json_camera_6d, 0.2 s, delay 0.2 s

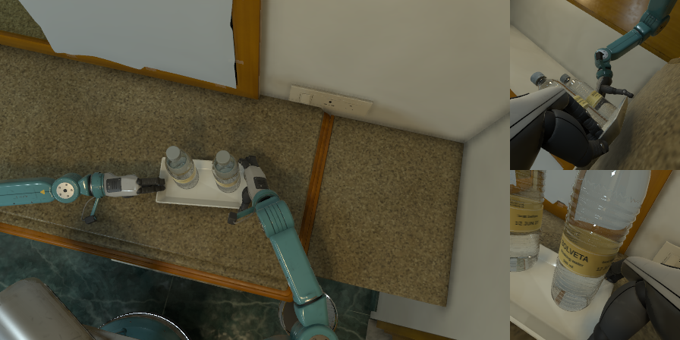R -36 43 1137, -36 20 91, 4 -97 22, 96, tips 15 -23 117, 20 115 119, 3 112 121. L -252 46 1128, 72 1 69, -69 15 71, 0, tips 14 -36 123, 18 -50 125, 4 -51 125. Camera 1900, 0 -27 -96
{"right": {"position": [-0.036, 0.043, 1.137], "rotation": [-0.931, -0.115, -0.346, 0.037, -0.974, 0.225], "gripper": 0.096, "thumb": [0.015, -0.023, 0.117], "index": [0.020, 0.115, 0.119], "middle": [0.003, 0.112, 0.121]}, "left": {"position": [-0.252, 0.046, 1.128], "rotation": [0.094, 0.988, -0.118, -0.686, 0.151, 0.712], "gripper": 0.000, "thumb": [0.014, -0.036, 0.123], "index": [0.018, -0.050, 0.125], "middle": [0.004, -0.051, 0.125]}}

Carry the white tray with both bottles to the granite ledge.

{"right": {"position": [0.039, 0.098, 1.119], "rotation": [-0.932, -0.141, -0.334, 0.068, -0.973, 0.221], "gripper": 0.096, "thumb": [0.014, -0.010, 0.121], "index": [0.021, 0.098, 0.124], "middle": [0.005, 0.106, 0.122]}, "left": {"position": [-0.177, 0.092, 1.113], "rotation": [0.045, 0.992, -0.119, -0.682, 0.117, 0.722], "gripper": 0.000, "thumb": [0.015, -0.056, 0.115], "index": [0.019, -0.038, 0.120], "middle": [0.004, -0.049, 0.124]}}
